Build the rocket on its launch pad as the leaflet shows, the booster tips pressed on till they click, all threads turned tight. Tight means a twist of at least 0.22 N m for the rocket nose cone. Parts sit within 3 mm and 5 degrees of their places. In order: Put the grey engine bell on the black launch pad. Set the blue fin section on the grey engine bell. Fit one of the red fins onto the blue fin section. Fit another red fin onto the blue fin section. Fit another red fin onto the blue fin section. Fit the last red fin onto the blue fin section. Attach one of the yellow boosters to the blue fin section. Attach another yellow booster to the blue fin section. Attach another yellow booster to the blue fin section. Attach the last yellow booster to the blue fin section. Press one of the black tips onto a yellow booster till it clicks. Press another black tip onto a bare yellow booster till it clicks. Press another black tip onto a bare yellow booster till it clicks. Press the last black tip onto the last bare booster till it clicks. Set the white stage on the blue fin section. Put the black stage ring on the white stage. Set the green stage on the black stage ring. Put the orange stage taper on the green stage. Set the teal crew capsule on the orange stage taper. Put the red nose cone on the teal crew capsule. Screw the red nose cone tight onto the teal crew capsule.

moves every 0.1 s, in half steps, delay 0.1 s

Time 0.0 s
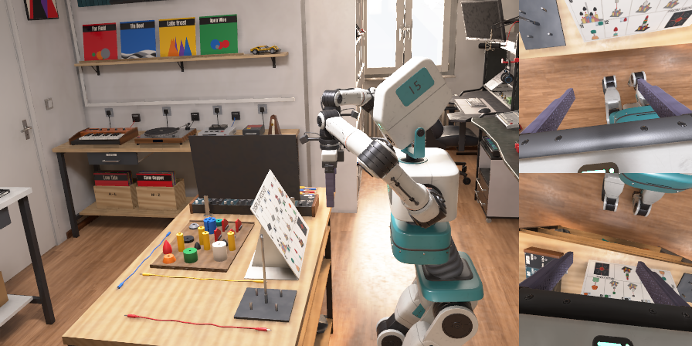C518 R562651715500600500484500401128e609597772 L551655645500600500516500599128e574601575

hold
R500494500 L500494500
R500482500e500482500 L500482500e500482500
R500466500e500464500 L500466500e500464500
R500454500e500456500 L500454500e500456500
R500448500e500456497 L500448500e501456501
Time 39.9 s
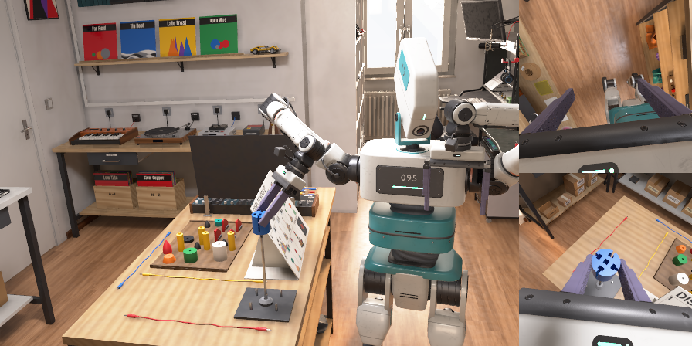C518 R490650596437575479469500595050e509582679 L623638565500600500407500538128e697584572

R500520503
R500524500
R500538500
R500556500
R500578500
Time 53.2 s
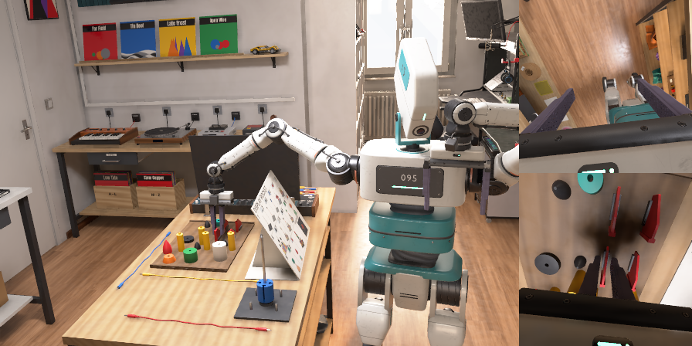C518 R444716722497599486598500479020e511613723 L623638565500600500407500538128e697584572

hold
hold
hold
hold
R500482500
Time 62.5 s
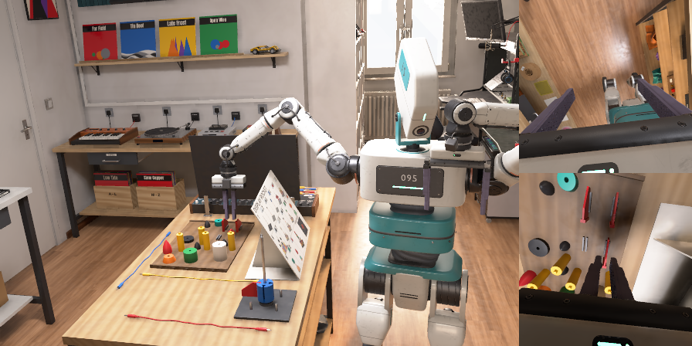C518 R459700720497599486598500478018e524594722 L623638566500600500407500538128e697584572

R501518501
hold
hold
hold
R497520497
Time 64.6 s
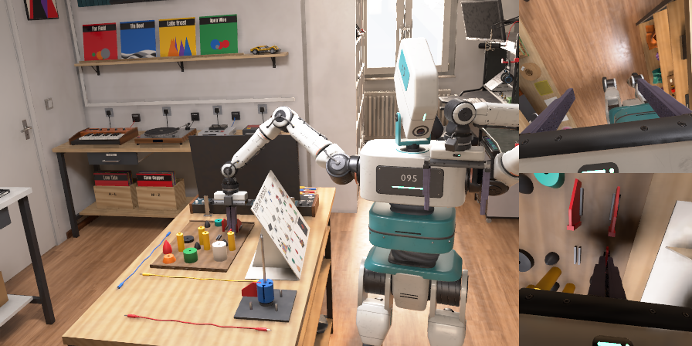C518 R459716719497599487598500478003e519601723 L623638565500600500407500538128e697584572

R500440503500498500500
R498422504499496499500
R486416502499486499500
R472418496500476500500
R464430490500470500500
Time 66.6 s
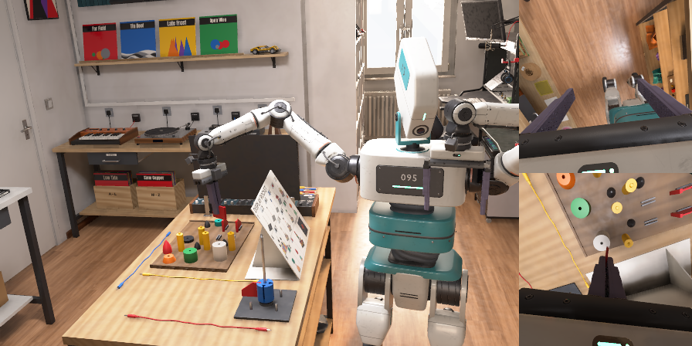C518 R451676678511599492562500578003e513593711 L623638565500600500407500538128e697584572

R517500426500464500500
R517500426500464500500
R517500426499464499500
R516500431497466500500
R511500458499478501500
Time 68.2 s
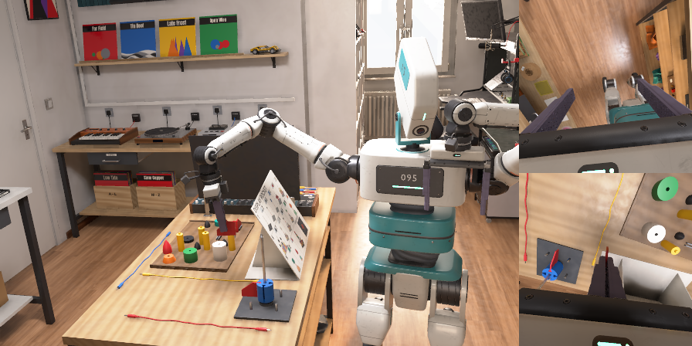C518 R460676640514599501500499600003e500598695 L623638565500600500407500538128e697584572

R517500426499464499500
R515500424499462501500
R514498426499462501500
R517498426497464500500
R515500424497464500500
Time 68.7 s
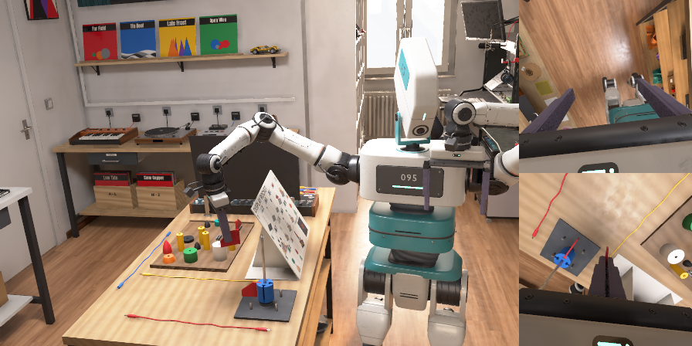C518 R464676620513599506465499594003e496598678 L623638566500600500407500538128e697584572

R514500426497464500500
R517500426499464501500
R517500426499464501500
R518502430499464499500
R522506437499464499500
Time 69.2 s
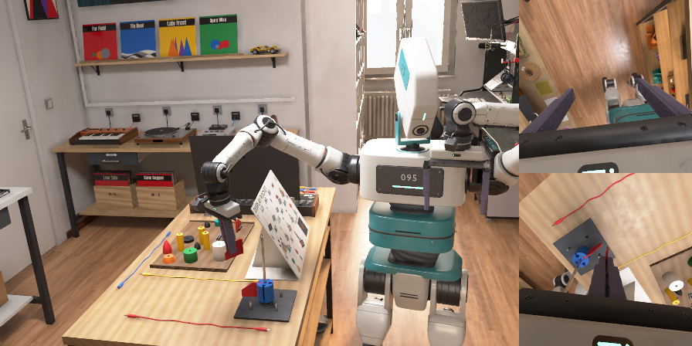C518 R469676599510599510435499576003e497597658 L623638565500600500407500538128e697584572

R527510446499464501500
R529512455499462501500
R536518465500462500500e498518480
R541524477500464500500e493518493
R547530490499464499500
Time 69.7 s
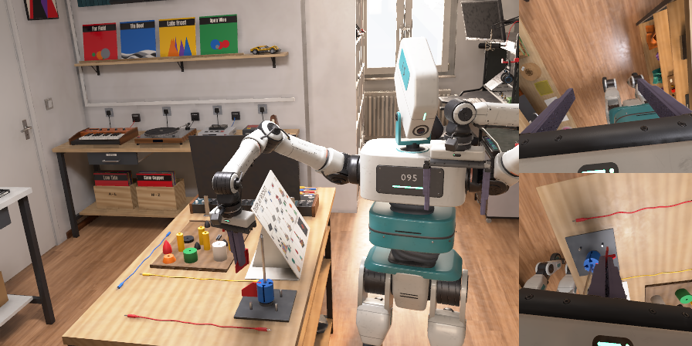C518 R477679585506599513413499549003e500599645 L624638565500600500407500538128e697584572

R552534499499466499500
R547544504500472500500
R534550505500480500500
R517542504499490499500
R505528503499496499500
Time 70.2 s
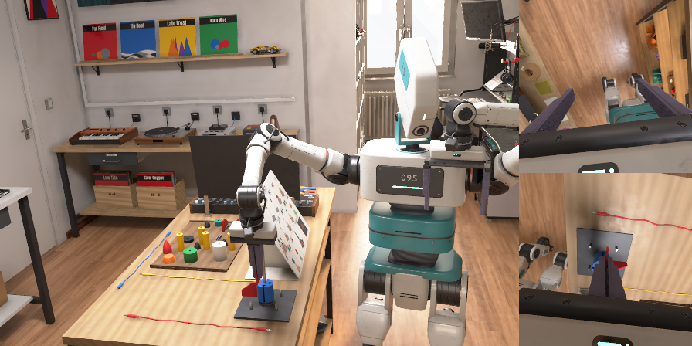C518 R489690584502599514402499522003e499600645 L623638565500600500407500538128e697584572

R500514503
hold
hold
R499502499500502500500
R499506499500504500500
R499512499
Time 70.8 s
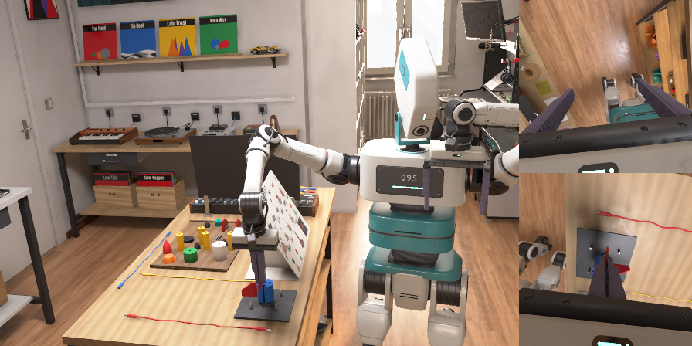C518 R489694585503599514402500521003e498602645 L623638565500600500407500538128e697584572

R500516500
R500518500
R500516500
R500510500
hold
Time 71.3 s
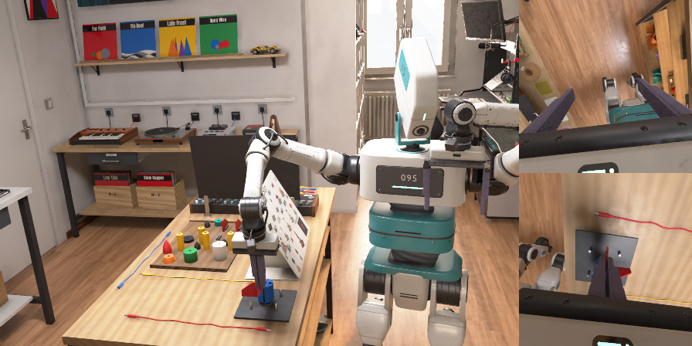C518 R489698584503599514402500522003e498603644 L623638566500600500407500538128e697584572

hold
R500498500
R500488500
R500484500
R501486501
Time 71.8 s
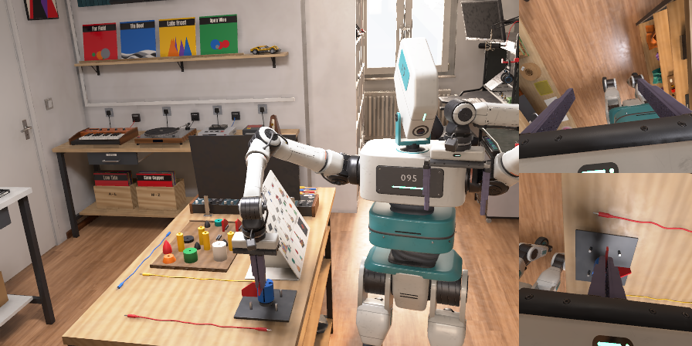C518 R489697584503599514402500522003e498602644 L623638565500600500407500538128e697584572

R500492500
hold
hold
hold
R501502501
R501506501
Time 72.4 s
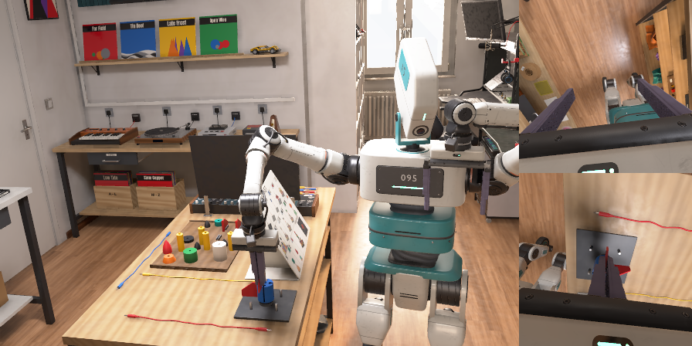C518 R489695584503599514402500522003e498602645 L623638565500600500407500538128e697584572

R500508500500498500500
R500512500
R500514500
R500516500
R500510500
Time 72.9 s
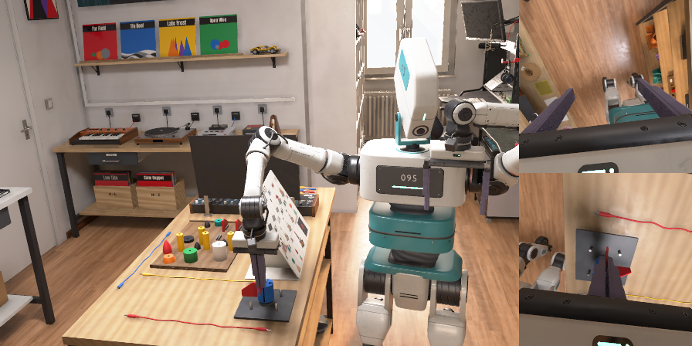C518 R489698585503599514402500521003e498603644 L623638565500600500407500538128e697584572

hold
R500500500
hold
R500504500
R500518500
R500536500
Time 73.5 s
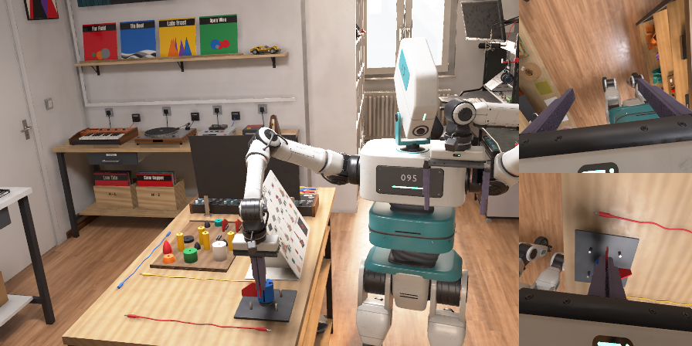C518 R489700585503599514402500521003e498603644 L623638565500600500407500538128e697584572

R500546500
R500546500
R500534500
R500522500
hold
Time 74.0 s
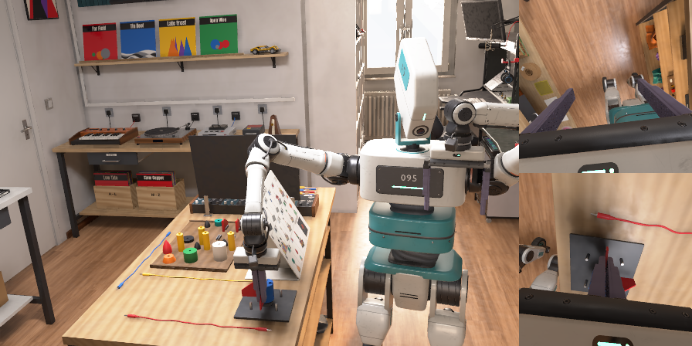C518 R489710585503599514402500521003e497607641 L623638565500600500407500538128e697584572

R500502500
R500502500
hold
R500502500500500500515
hold
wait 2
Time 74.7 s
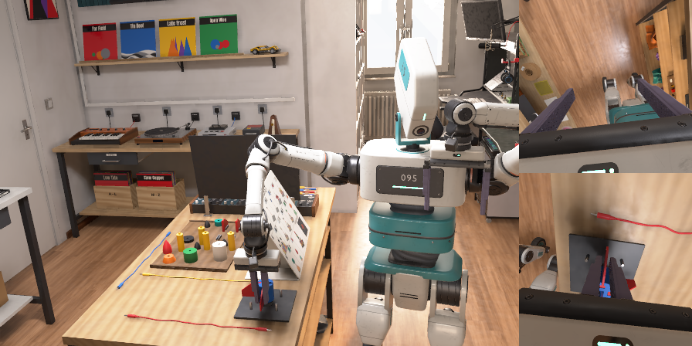C518 R489711585503599514402500521018e497608640 L623638565500600500407500538128e697584572

R500496500
R499474496
R499450493
R500442492e502484511
R497450494
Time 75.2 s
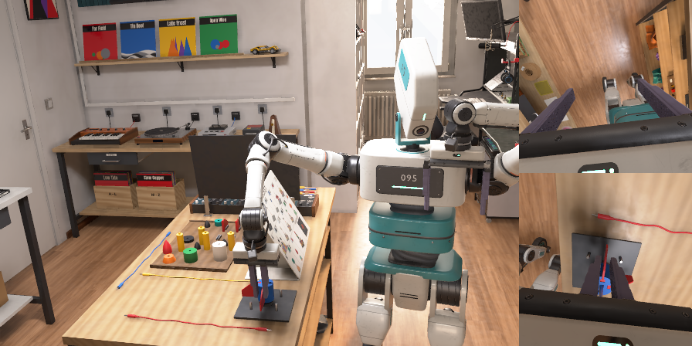C518 R489704584503599514402500521018e498606641 L623638565500600500407500538128e697584572

R481472503500502503500
R468492512501504507500
R464504519502504509500
R464504519501504507500
R461502522500504508500
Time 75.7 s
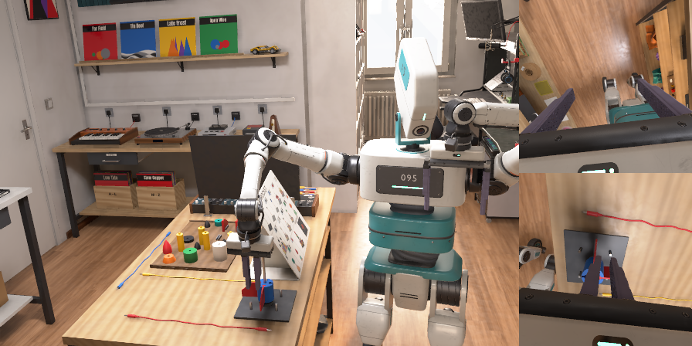C518 R483699586498599514403495523018e498604644 L623638565500600500407500538128e697584572

R453502526501504510500
R436502539502506514500
R417500551503508519500
R410498562505510520500
R412498566505510520500
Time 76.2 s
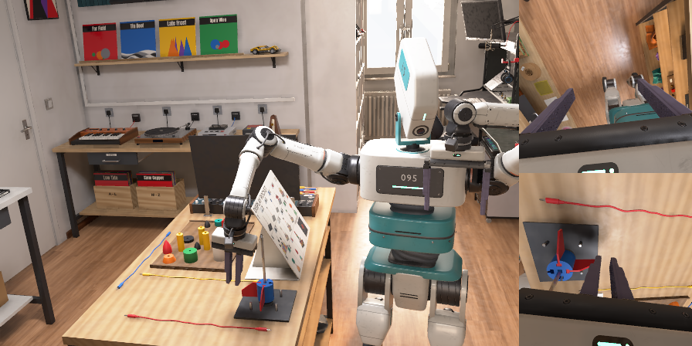C518 R465699597487598516406483529018e496603650 L623638565500600500407500538128e697584572

R414496569505508520500
R417492572506506519500e489506545
R422490575505506517500e489506545
R426492580506506516500e493502544
R431490581506506516500
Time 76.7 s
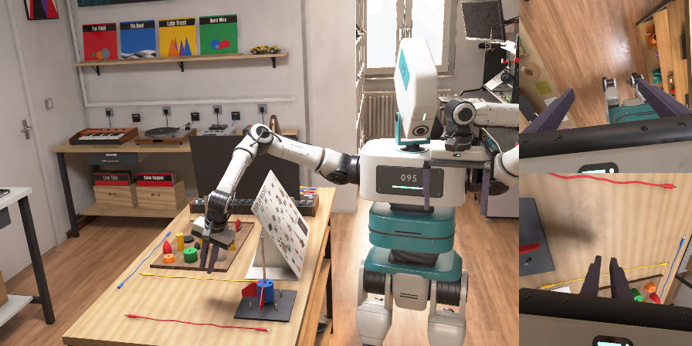C518 R443698617472594521412466535018e493604662 L623638565500600500407500538128e697584572

R433490584506506516500
R437488589508506515500
R441488590508504512500
R446488592508504512500
R453490588509504510500
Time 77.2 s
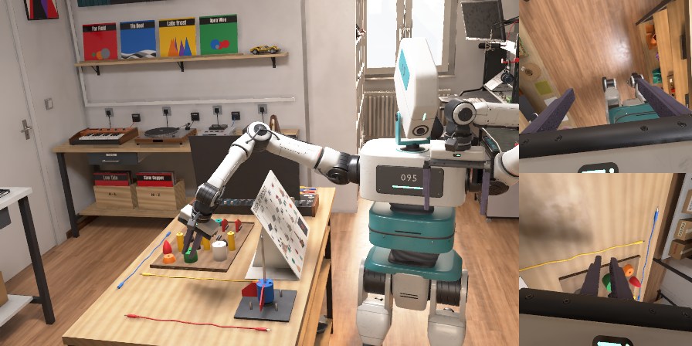C518 R425695641462588528419454536018e492605675 L623638565500600500407500538128e697584572

R474494555
R492498518
hold
hold
R484496542504502504500
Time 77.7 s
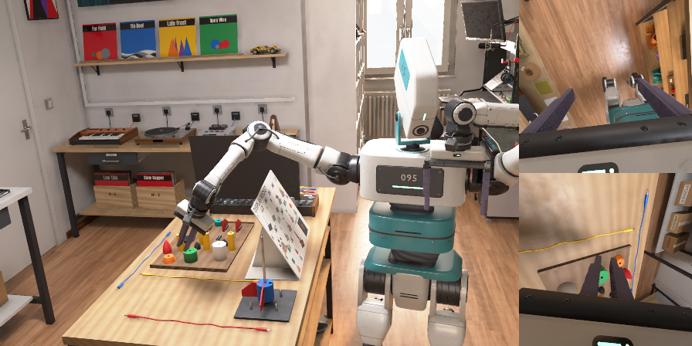C518 R420694650460586532421450536018e492606681 L623638565500600500407500538128e697584572

R467494586507502507500
R466496603507502505500
R472496603508502503500
R479496605510500502500
R484498605511500501500
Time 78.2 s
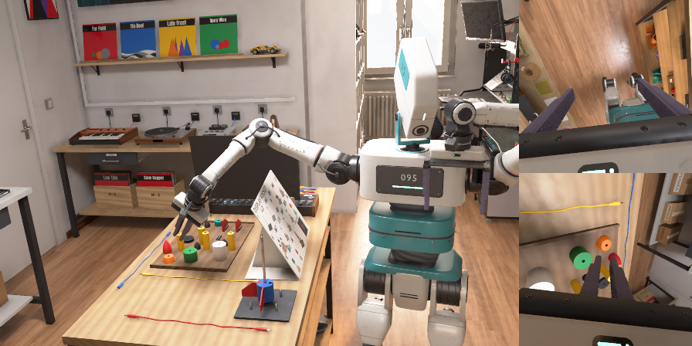C518 R413693674457582537424444533018e495605690 L623638565500600500407500538128e697584572

R490502606509500498500
R496506606507498496500
R503510605507496493500
R510512604508496490500
R517514603505496485500
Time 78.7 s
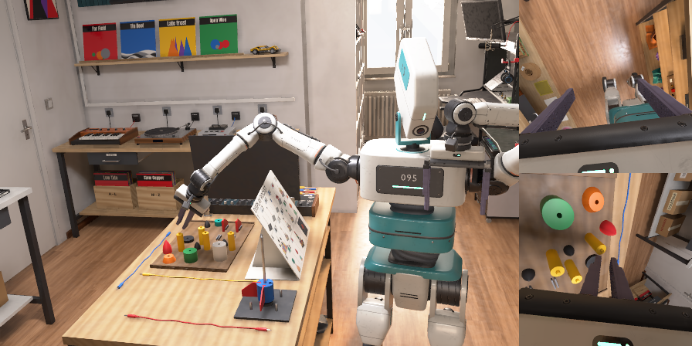C518 R412694703459581542421446528018e499602698 L623638565500600500407500538128e697584572

R527518599502494482500
R539520594496492477500
R548516589492492473500
R553512576486494472500
R559510563480494472500
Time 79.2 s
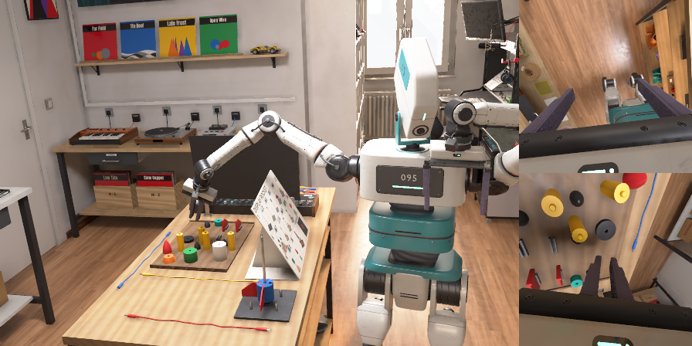C518 R422699729474589537410464523018e504602708 L623638565500600500407500538128e697584572

R562506551476494473500
R563502543473494476500
R563500535470494481500
R565500530470494484503
R558498526472496487500
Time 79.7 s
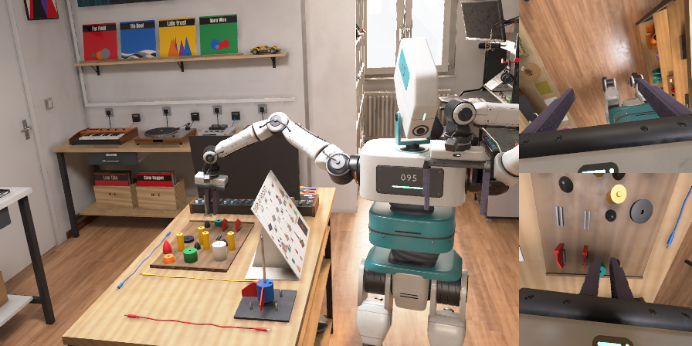C518 R439700741492599512403489524018e513607722 L623638565500600500407500538128e697584572

R548498521475498490500
R533500513482498495500
R524500508489498497500
R512500505495500497500
hold
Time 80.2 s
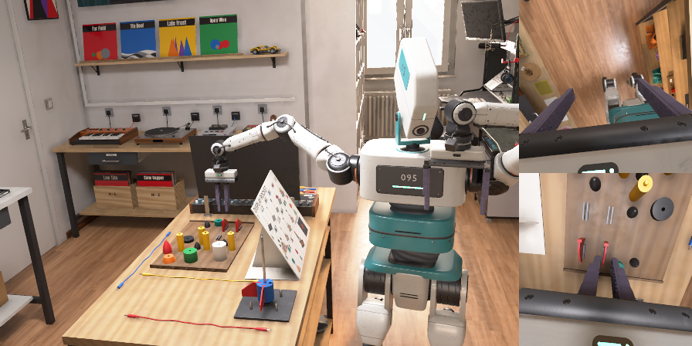C518 R449700745498600493403500522021e520611730 L623638565500600500407500538128e697584572

R499500499500500500500
hold
hold
R500518500
R500538497500498500500
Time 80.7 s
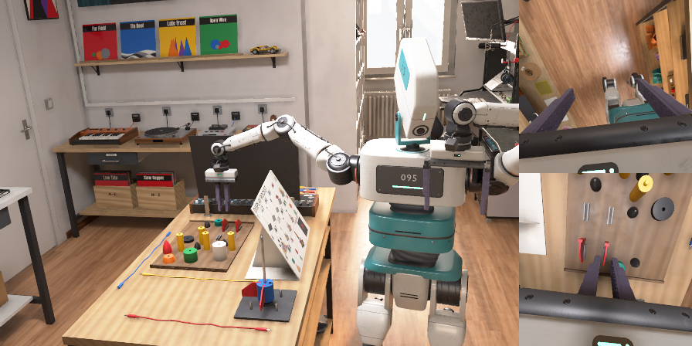C518 R449700745498600493403500523021e520612730 L623638565500600500407500538128e697584572

R499548496
R499544496
R499534499
R500524500
R500512500
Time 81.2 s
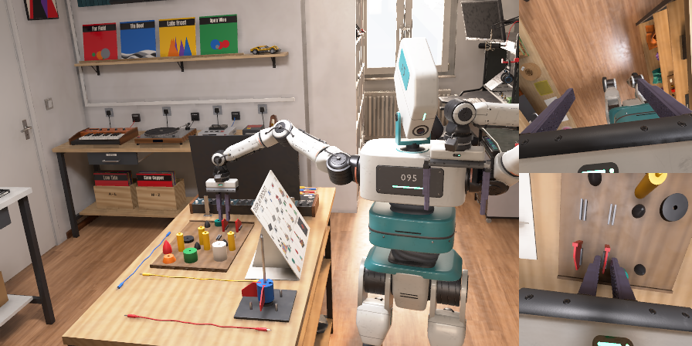C518 R449711744498600493402500522021e518617730 L623638565500600500407500538128e697584572

hold
hold
R500500500500500500479
hold
hold
hold
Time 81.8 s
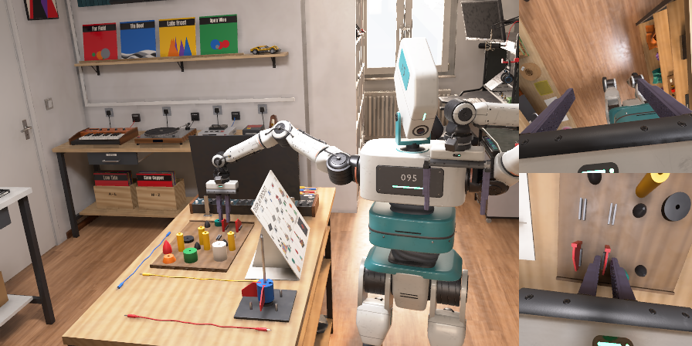C518 R449712744498600493402500522019e517617730 L623638565500600500407500538128e697584572

hold
hold
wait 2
R500482500
R500460500
R500438500
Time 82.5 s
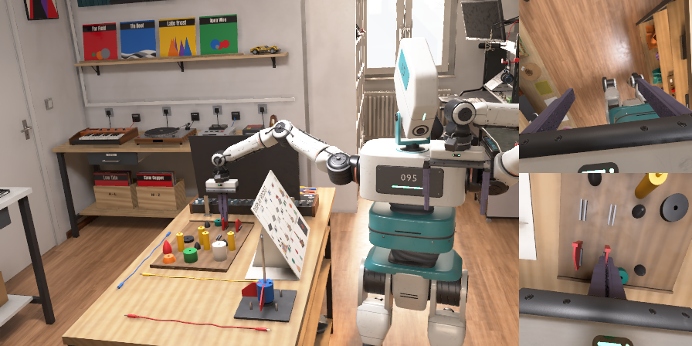C518 R449710744499600493402500522003e518617730 L623638566500600500407500538128e697584572

R502426490
R502434458
R501454424
R501474402e508462485
R500486392e502470485
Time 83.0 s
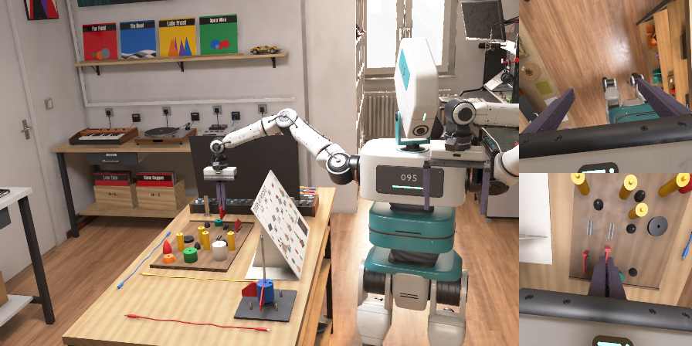C518 R449694733498600494402500522003e521605728 L623638565500600500407500538128e697584572

R500490390
R502490391
R502490391
R500490390
R499490391500498500500
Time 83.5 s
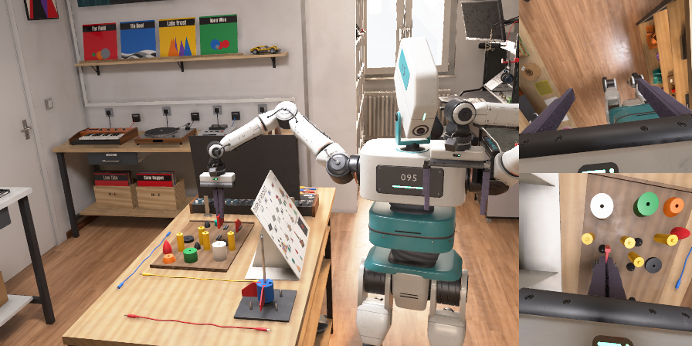C518 R449691703498600494402500522003e520597722 L623638565500600500407500538128e697584572

R502490391
R502490391
R500490390497500500500
R500492390
R500492392
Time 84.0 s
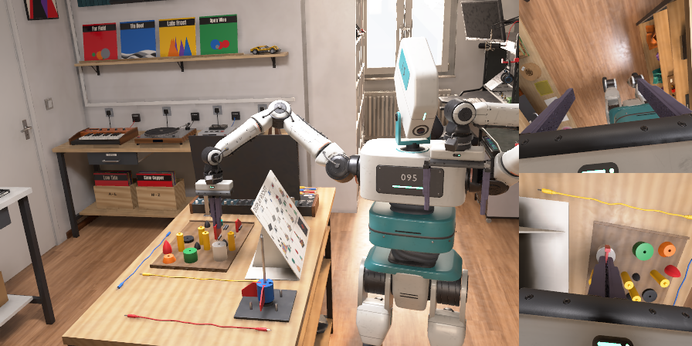C518 R450688673499600494402500521003e513594712 L623638565500600500407500538128e697584572

R500490392
R502488391
R507490391
R516492392
R530492395
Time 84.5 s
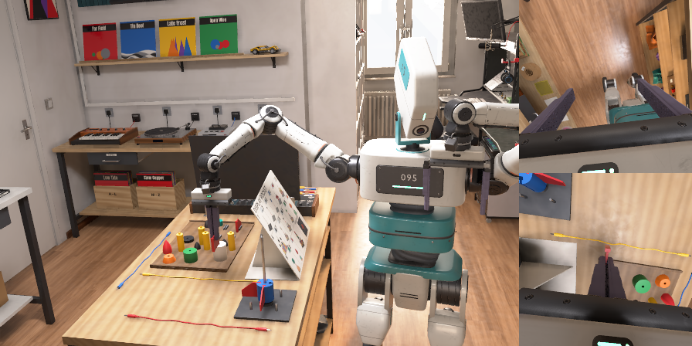C518 R451686643499600494402500521003e503596699 L623638565500600500407500538128e697584572

R545492403
R561492413e504476456
R576494423
R590496438
R598496450
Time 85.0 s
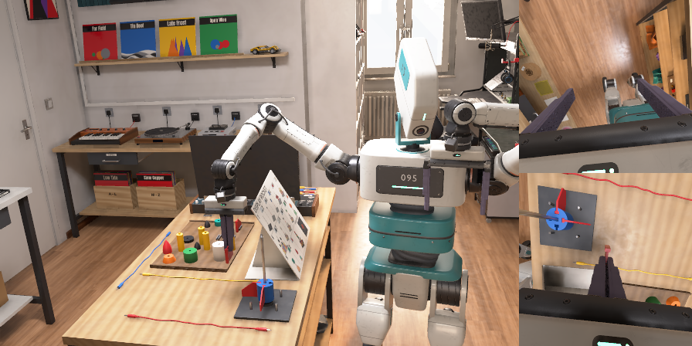C518 R467684619498600494402499521003e502591685 L623638565500600500407500538128e697584572

R601498457
R600502464e511486488
R585514472e501498489
R562528479e492506485
R533530489499498499500e485514492
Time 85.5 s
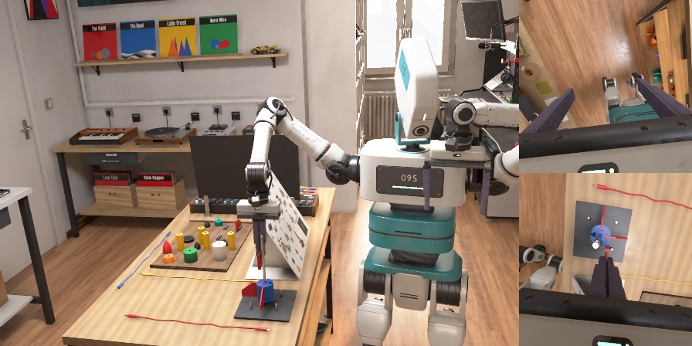C518 R492686609498600494402499521003e506585680 L623638565500600500407500538128e697584572

R510524496e483520499
R500514500e489514502
hold
hold
hold
R500502500
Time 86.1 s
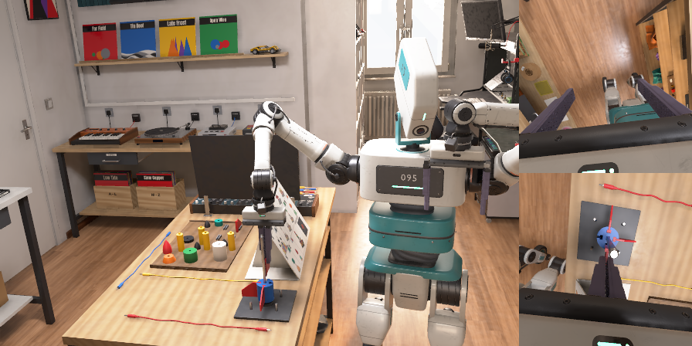C518 R494690608498600493402500520003e503588679 L623638565500600500407500538128e697584572

R499506499500498500500
R500512500
R500516500
R500518500
R500516500
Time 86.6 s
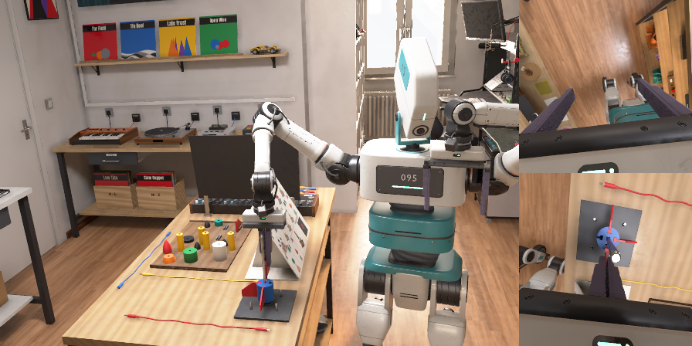C518 R494693608499600493402500519003e502589678 L623638565500600500407500538128e697584572

R500510500
hold
hold
hold
R500518500
R500538500500502500500
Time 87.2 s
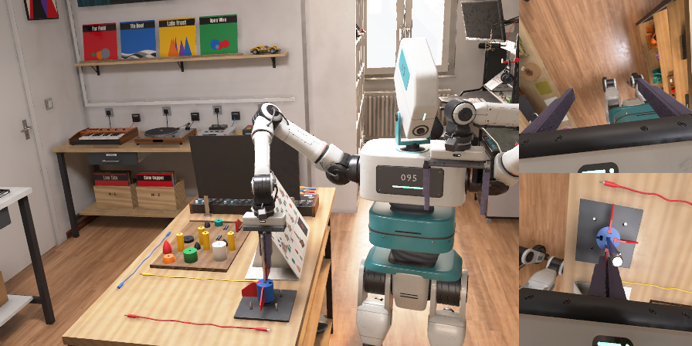C518 R494695608499600493402500519003e501590677 L623638565500600500407500538128e697584572

R500546500
R500544500
R500534500
R500522500
R500510500
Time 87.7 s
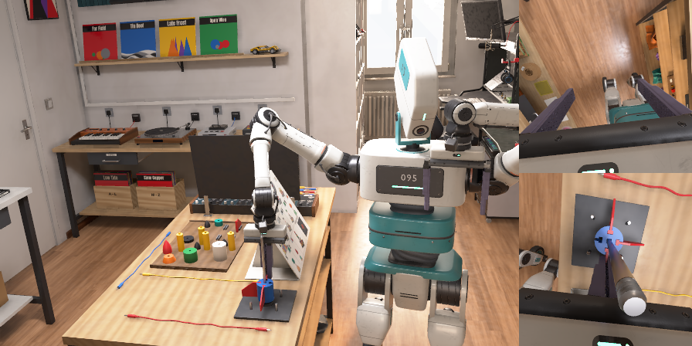C518 R494706608499600493402500520003e499593672 L623638565500600500407500538128e697584572

hold
hold
R500502500500500500515
hold
hold
hold
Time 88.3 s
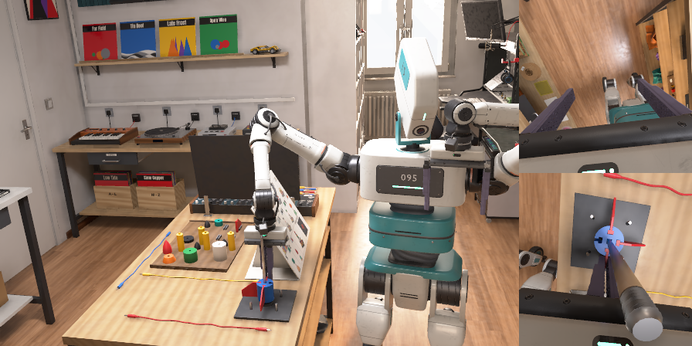C518 R494707608498600493402500520015e499593672 L623638566500600500407500538128e697584572

R500486500
R501464504
R497442503
R489426499500494500500
R468426491500486500500
